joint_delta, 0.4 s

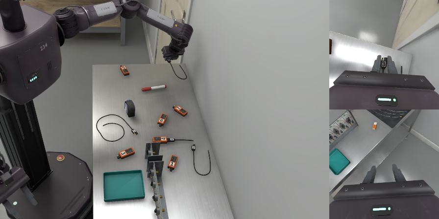R joints 71 106 -67 133 -61 -12 -58, 428 -400 220, 57 -5 -82, -9 -100 0, 48. L joints 102 66 -133 53 -84 -1 36, 347 692 87, -37 33 -87, 66 76 0, 17. Torso joints 773. Base. Camera 947 -663 1182, -28 65 -71, 87 48 10

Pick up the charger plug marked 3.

R502500504501494503503500 L605473366531502560521483 T498 B500500500
